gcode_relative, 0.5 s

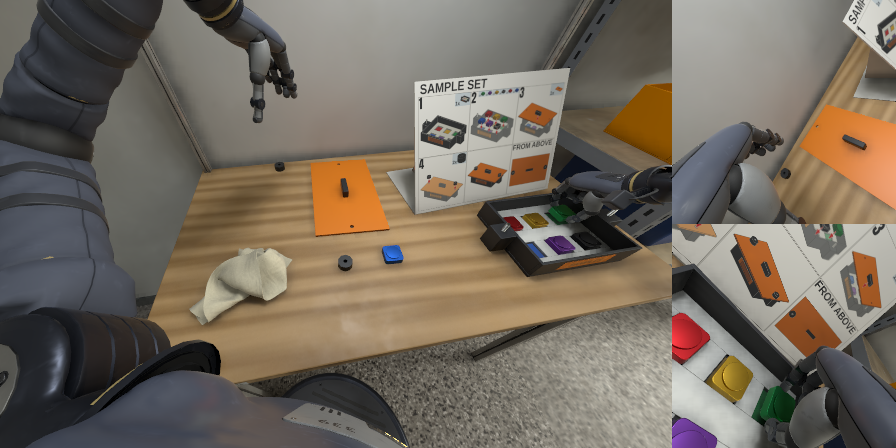R 674 -360 39, 17 -14 -98, 85 51 8, 21, tips 15 22 124, 15 71 125, 7 45 63, -10 43 56, -22 42 51. L 494 278 266, 0 0 -100, -100 0 0, 96, tips 15 12 123, 21 -106 124, 4 -106 125, -13 -107 122, -28 -104 102. Base. Head 20 49. Camera 124 27 425, 62 23 -75, 34 -94 0

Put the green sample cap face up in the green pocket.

T1 G91 G1 X-3.1 Y1.2 Z-7.3 A-0.2 B-2.0 C0.1 S6.6
